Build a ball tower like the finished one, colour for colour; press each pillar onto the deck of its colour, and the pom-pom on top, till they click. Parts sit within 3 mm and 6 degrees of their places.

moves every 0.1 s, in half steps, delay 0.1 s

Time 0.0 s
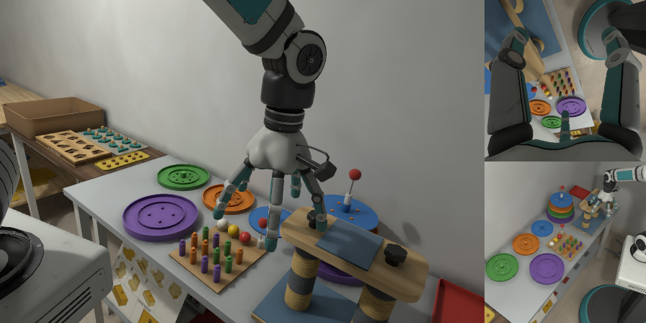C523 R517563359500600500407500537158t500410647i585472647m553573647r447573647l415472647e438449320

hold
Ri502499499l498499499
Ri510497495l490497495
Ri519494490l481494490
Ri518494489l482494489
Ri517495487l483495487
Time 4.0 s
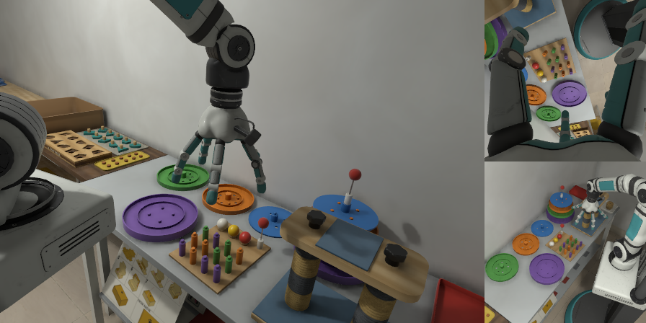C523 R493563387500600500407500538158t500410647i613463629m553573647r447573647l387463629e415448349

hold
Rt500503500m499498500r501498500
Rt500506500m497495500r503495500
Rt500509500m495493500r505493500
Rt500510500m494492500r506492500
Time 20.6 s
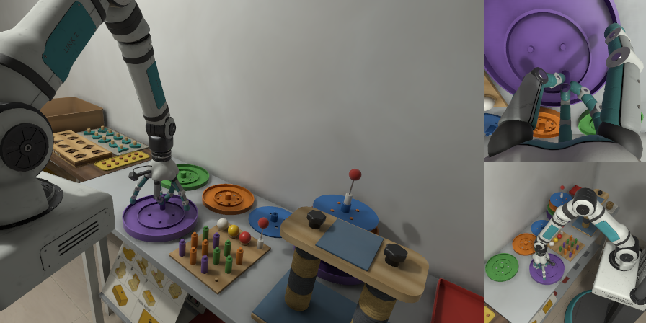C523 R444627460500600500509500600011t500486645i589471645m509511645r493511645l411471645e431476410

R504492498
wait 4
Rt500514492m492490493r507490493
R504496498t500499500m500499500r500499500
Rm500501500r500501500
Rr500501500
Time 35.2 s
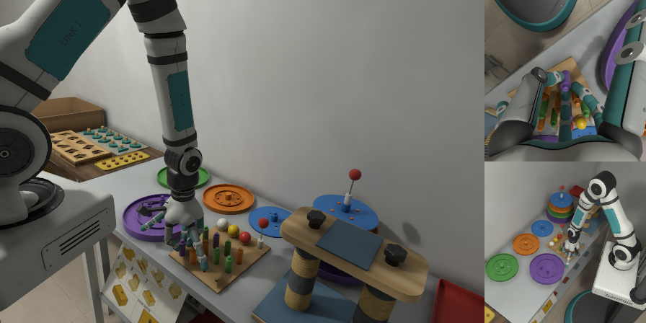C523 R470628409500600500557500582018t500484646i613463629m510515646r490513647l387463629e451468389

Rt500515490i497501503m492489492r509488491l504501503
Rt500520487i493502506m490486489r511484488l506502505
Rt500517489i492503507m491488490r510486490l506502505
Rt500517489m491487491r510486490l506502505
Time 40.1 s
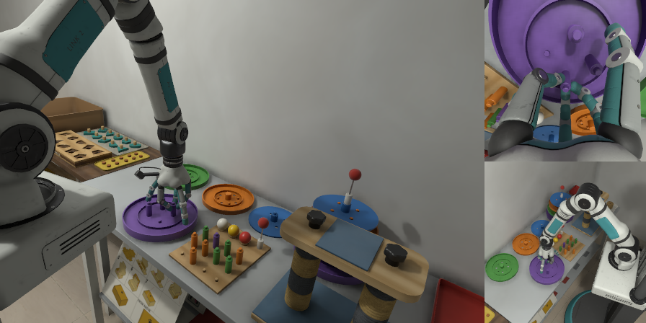C523 R455627451500600500561500579013t500486645i589471645m509512645r492512646l411471645e437474406

Rt500500499m500500499r500500499
R502498496t500500499m501500499r499500499
R502492496t500496499m502503499r498503499
R502480496m502503500r497503500
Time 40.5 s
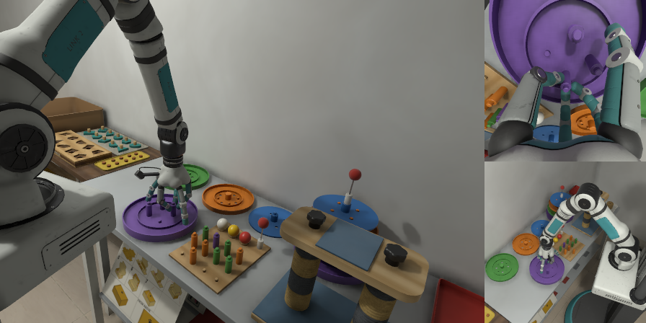C523 R455626451500600500561500579018t500483645i589471645m511514645r491514645l411471645e437474406

R505462494t500498500r498502500
R511448489500504500500t500498501i510497495r498503501l490497495
R531444473500512500500t500498502i513496492m501502501l485495491
R551448455500520500500t500498502i521493485m501502502r499501501l479493485
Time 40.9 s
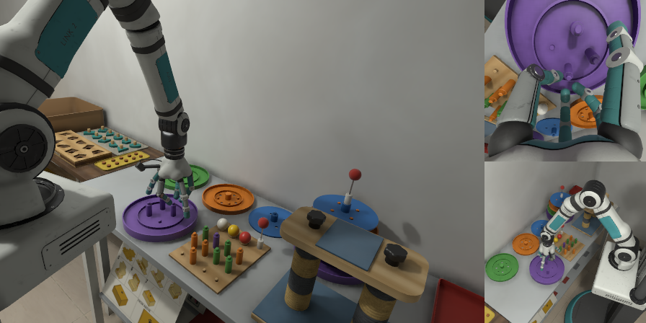C523 R458617448500600500565500576025t500480645i597468641m512517645r488517646l403468641e436467399

R567460443500526500500t500498501m501502501r499501501
R573472437500530500500t500507497i508498494m497495498r503495498l493498494
R577486436500530500500t500501500i503499497m500499500r500499500l497499497
R578496434500530500500t500498501r499501501
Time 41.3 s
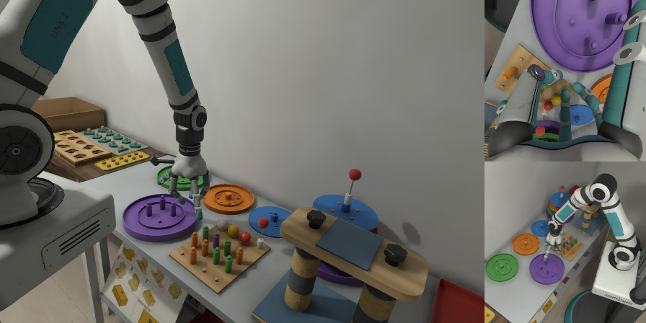C523 R473610435500600500579500561021t500482645i611464631m511516645r489515645l389464631e441463389

R576504434500530500500
R573512437500528500500i503499497l499500499
R562524446498520498500
R549530457498512498500
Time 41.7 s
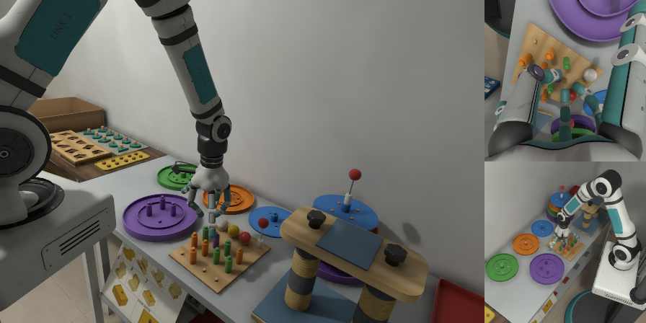C523 R489613422500600501590500544027t500478647i611464631m513517646r487517647l388463629e450464384

R527528473
R511522487
R502512496
hold
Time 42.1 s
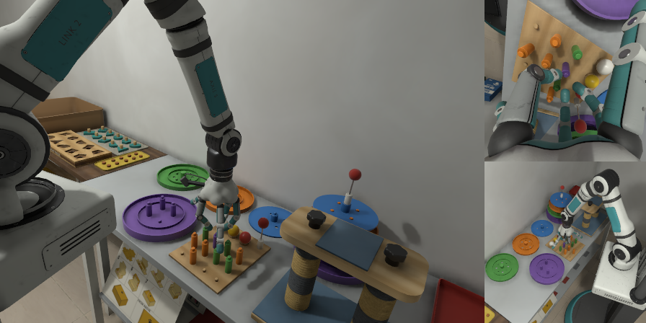C523 R492618419500600500590500543027t500478647i612464630m513517646r487517647l387463629e455467385

hold
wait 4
R498498500
hold
hold
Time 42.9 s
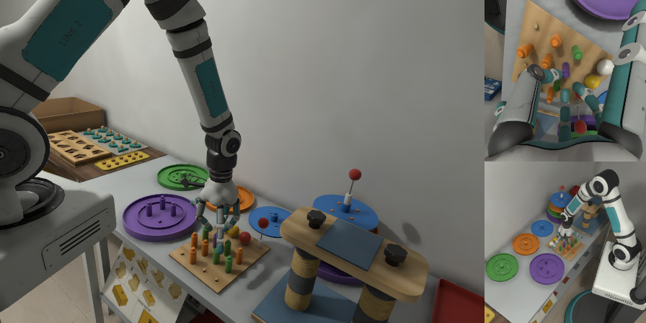C523 R492618419500600500590500543027t500478647i612464630m513517646r487517647l387463629e455467385

hold
R500522500
R500542500
R500542500
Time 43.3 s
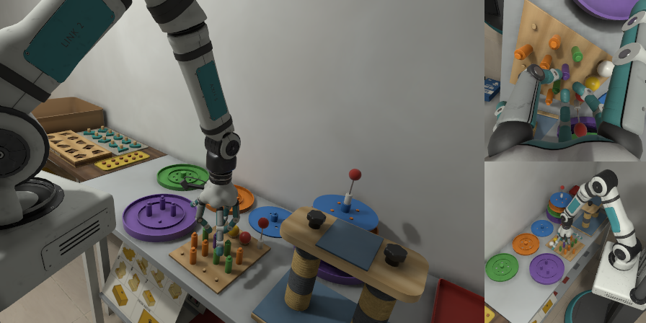C523 R492623419500600500590500543027t500478647i612464630m513517646r487517647l387463629e457470388

R500530498t500502500i501500499m499499500r501498500
R498520498t500505500m497497500r503496500
R498512498t500505500r503496500
Rt500505500m497496500r504495500
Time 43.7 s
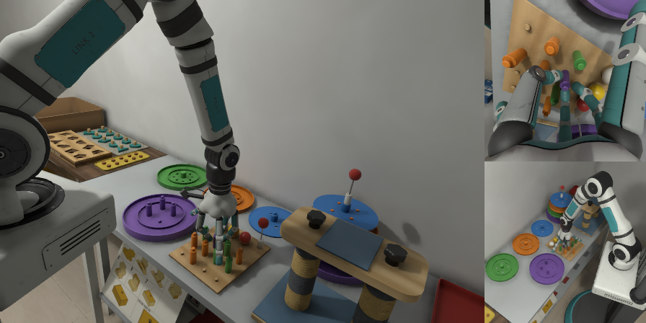C523 R492628419500600500590500543020t500482647i611464631m511515646r489514647l387463629e460474390

Rt500501500m500499500r501499499
Rt500509495i501500499m496494496r505493495l502501502
Rt500517490i498501502m491488492r509487491l505502504
Rt500515491i495502504m492490493r508489493l506502505
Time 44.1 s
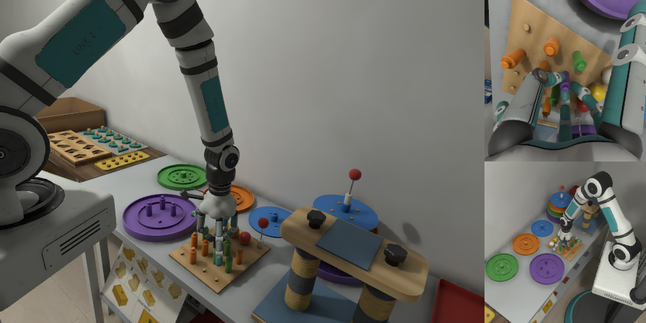C523 R492628419500600500590500543013t500486645i609465633m509512645r491512646l389464631e460474390

Rt500517490i494502505m491488492r509486491l506502505
Ri494502505r509487491l506502505
Rt500516490i494502505l506502505
R500498498t500515490i496501503m492489492l506502504
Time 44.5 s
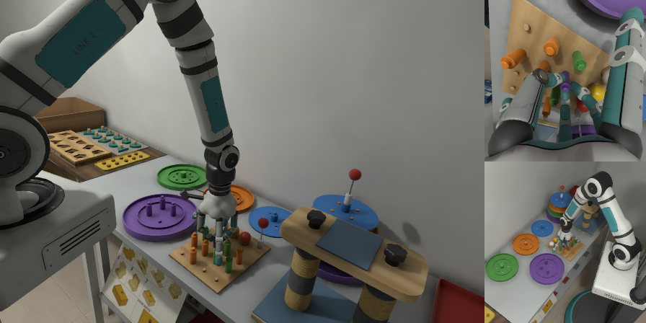C523 R492628419500600500590500543012t500486645i602467638m508512645r492512646l397467637e460474390

R500490498t500515491r508488492l506502504
R498478498t500514491m492489493l507502504
R496456500l507502504
R490440503l507502504
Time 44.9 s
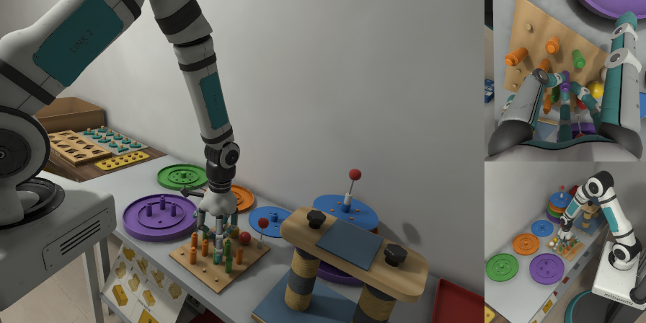C523 R492624419500600500590500543013t500486645i600468640m508512645r492512646l404469642e457470388

R466436514500496500500i499500500l506502503
R441442526500490500500
R422460534500486502500
R411478539500484502500t500516490i496501502m492488491r509487491
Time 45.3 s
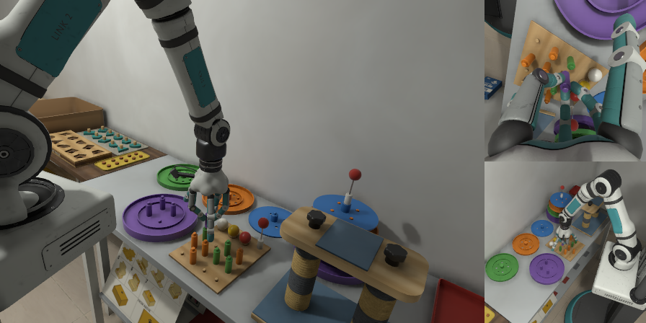C523 R481612425500600500588500548013t500486645i599468640m508512645r492512646l410471644e446463385

R405492542500482500500t500518488i494502503m490486490r510486490
R403504542500482500500t500520486i494502503m489485488r511484488
R407514540502484502500i495502503
R409524539502484502500i495502502l501500501
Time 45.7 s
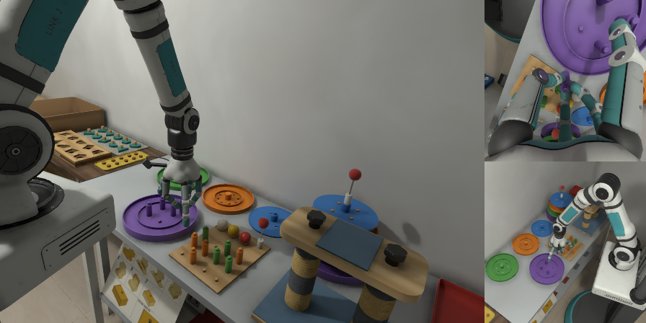C523 R460613434501600500581500559012t500487645i593470643m508512645r492512646l410471644e436462390

R422534532502488502500t500521486m489484488r512483488
R439540526500492502500t500521485m489484487r512483487
R464536514
R485526504t500519488m490485489r511485489
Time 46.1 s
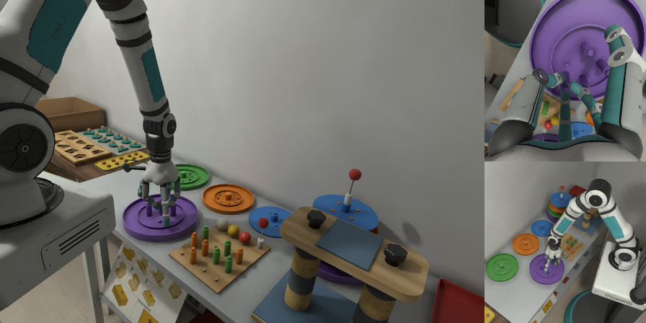C523 R447621441500600499577500564012t500487645i589471645m508512645r492512646l411471645e432466399

R498512500502500500500t500517490i500500501m491487491r510486491l501500500
Rt500515491m492489492r508488492
hold
Rt500515491r508489492l499500500
Rm493490493
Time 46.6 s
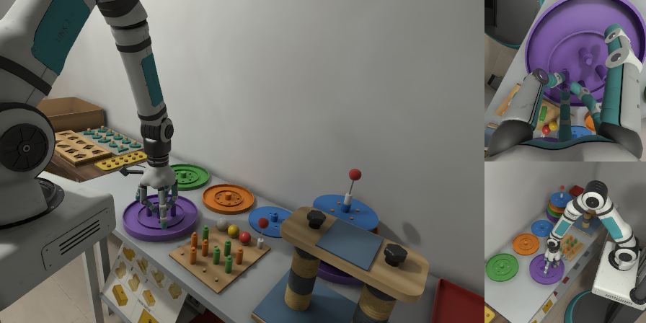C523 R446622441500600500576500564012t500486646i589471646m509512645r492511646l411471645e432467400

Rt500514492i500500499r507489493
hold
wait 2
Rt500513492m493491494r507490494
hold
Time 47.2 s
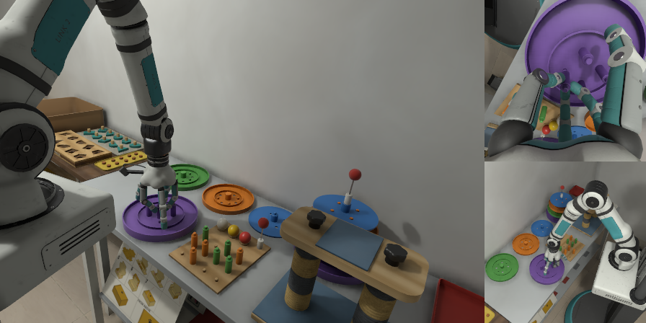C523 R446622441500600500577500564013t500486646i589471645m509511645r492511646l411471645e432467400

hold
R502506496r507490493
R500516496
R500518496
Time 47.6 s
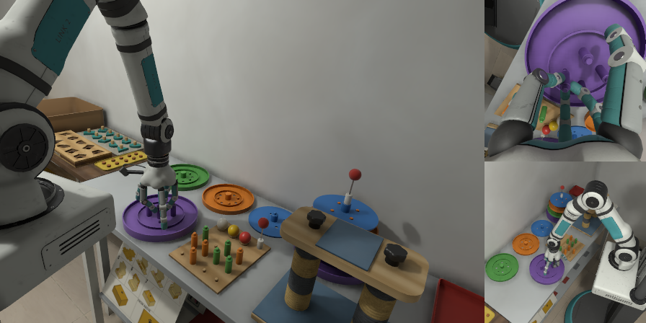C523 R447623441500600500577500564013t500486646i589471645m508512645r491512646l411471645e433468401

R500516498
R500518496
R500522496
R500524496t500513492m493490493
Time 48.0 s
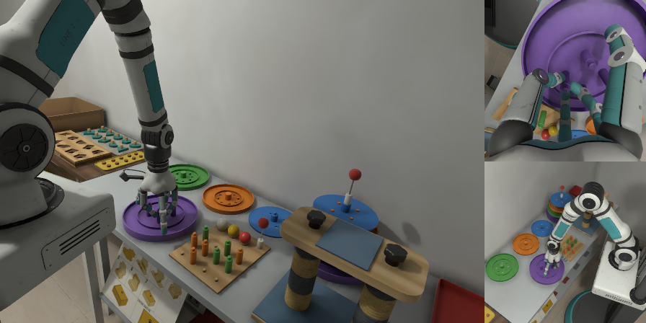C523 R446627441500600500577500564012t500486645i589471645m508512645r492511646l411471645e433470404

R500530496t500518489m491487491r510486490
R500528496t500523484m488483487r513482486
R500520496t500526481m486481485r515480483
R500510496r515480483
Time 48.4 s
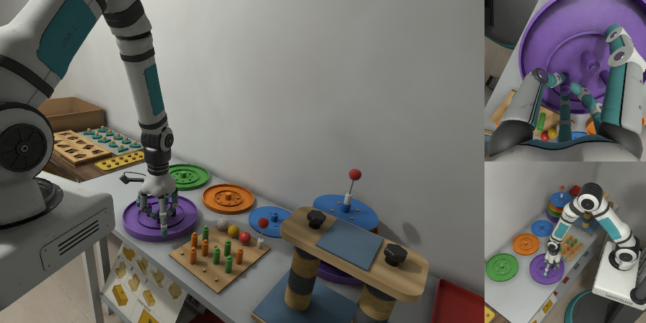C523 R447629441500600500577499564011t500487645i589471645m508511644r492511645l411471645e434472405

R500502496t500526481m486481485
R500492496
R500486496
R500486496
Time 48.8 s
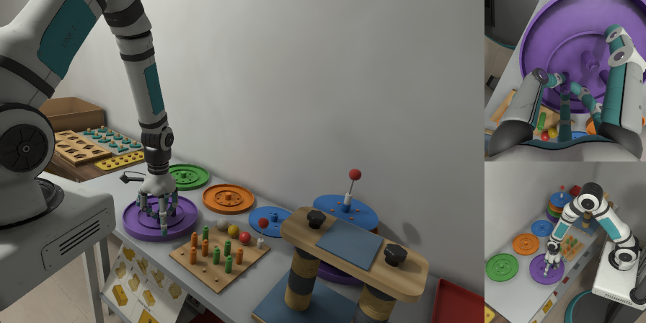C523 R446628441500600500577500564012t500487645i589471645m508511645r492511645l411471645e434471404

hold
hold
hold
hold
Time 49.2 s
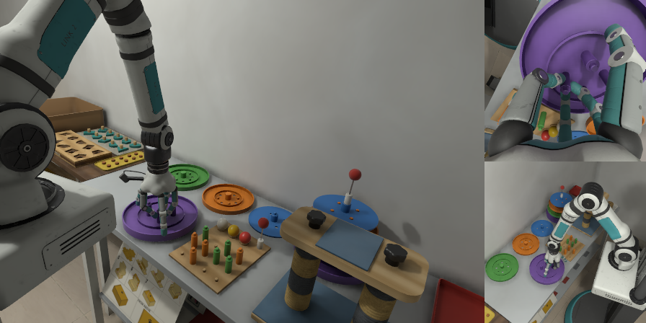C523 R446627440500600500577500564012t500487645i589471645m508512645r492512645l411471645e433470404

R502494498t500514492m492489493r508489493
R502498498t500499500m500499500r500499500
R502498498m500501500r500501500
Rt500500499
R500498498t500501499m500501499r500501499
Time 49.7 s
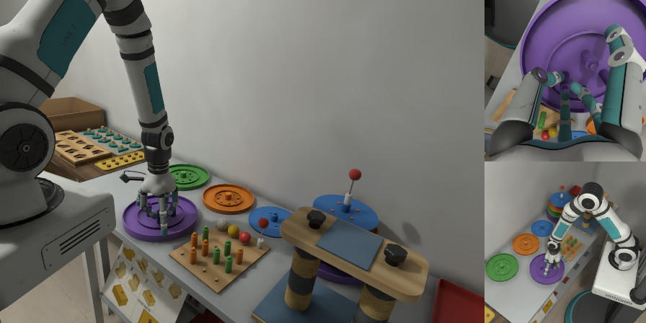C523 R447628440500600500577500564016t500484646i589471645m509513646r491513646l411471645e434471404

Rt500500499i502499499m501501499r499501499l498500499
R500490498t500496500i504499498m503504500r497505500l496499498
R502476498t500493500i514495493m504504501r496505500l487496492
R513458495t500494501i516495491m503504501r497504501l487495492
R529446493t500497501i513496491l487496491
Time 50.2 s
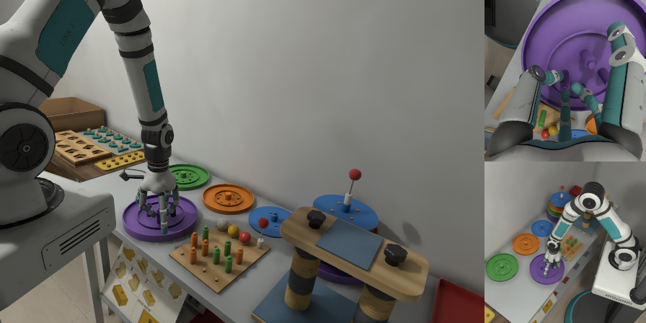C523 R447624441500600500576500564026t500479645i599468640m512517646r488517646l403469641e433467400

R559448492t500496501i509497492m503504501r497504501l489496491
R586458489t500493500i508497493m505506500r495506500l491497493
R602470487t500493500i509497492m505506500r495506500l494498495
R608482487l497499497
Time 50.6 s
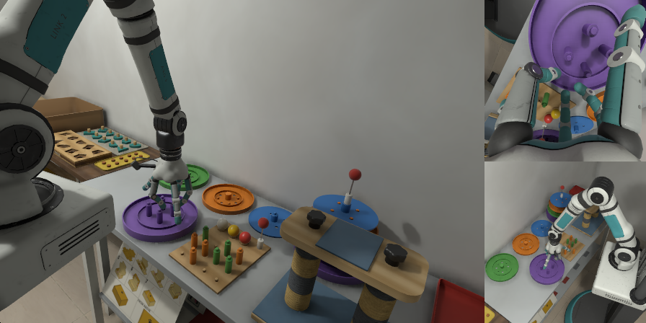C523 R461614439500600500577500564038t500472646i609465633m516522646r484522646l389464631e438464392

R610492486i502499498
R610500486
R608506486l498499498
R604514487l498499498
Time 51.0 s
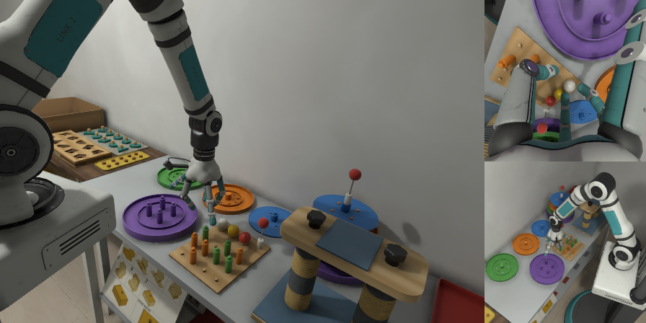C523 R485613436499600500576500564045t500470646i613463629m518525646r482525647l391465633e450468390

R594524488
R576530490l496499496
R547530493
R521524496l497499498
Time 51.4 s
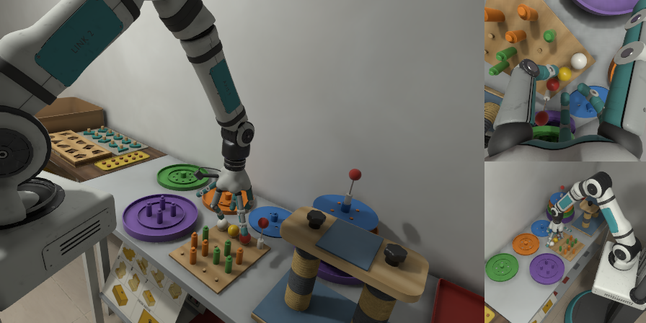C523 R504619434499600500576501564045t500470646i613463629m518525646r482525647l392465633e460475392

R506512497
R500502498l496499496
hold
hold
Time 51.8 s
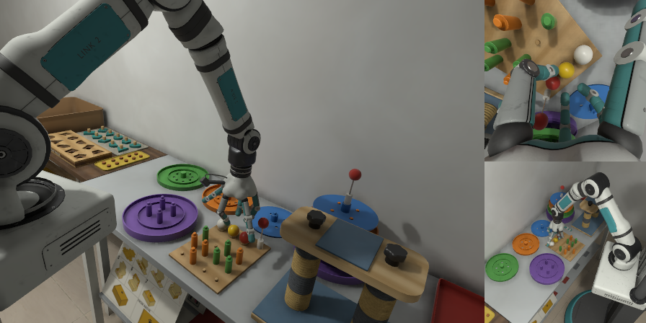C523 R505621433500600500576500564045t500469646i613463629m518525646r482525647l389464630e461476392

hold
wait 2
R498498500
hold
hold
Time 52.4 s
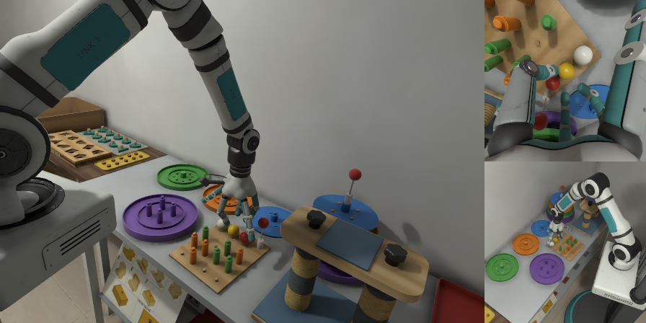C523 R505621434500600500576500564045t500469646i613463629m518525646r482525647l387463629e461476392

hold
R498520500
R498542502
R498544500
R500532498t500501500m499499500r501499500
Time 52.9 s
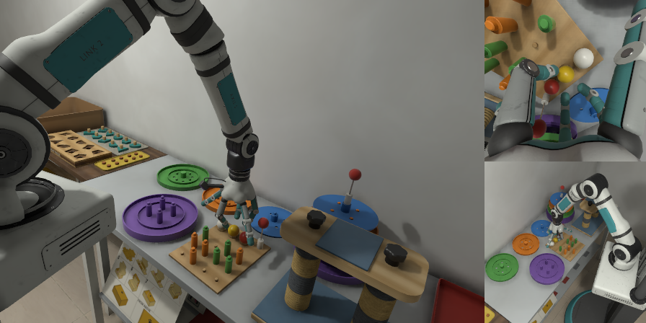C523 R505627434500600500577500564045t500469646i613463629m518525646r482525647l387463629e464481395

R500518498t500504500m497497500r503496500
R500510498t500504500
Rt500504500m497497500r503496500
Rt500504500m497496500r503496500
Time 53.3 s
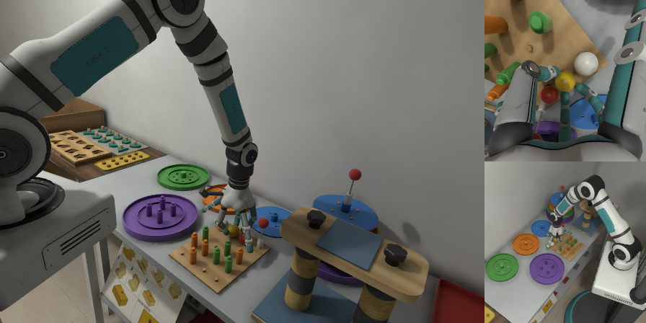C523 R505631434500600500577500564038t500473646i613463629m516522646r484522647l387463629e465483396

Rt500504500
Rt500501499m499499499r501499499
Rt500504498i499501501m498497498r503497498l503501503
Rt500507496i495502504m496495497r504494497l506502505
Rt500508496i494502506r504494497l506502505
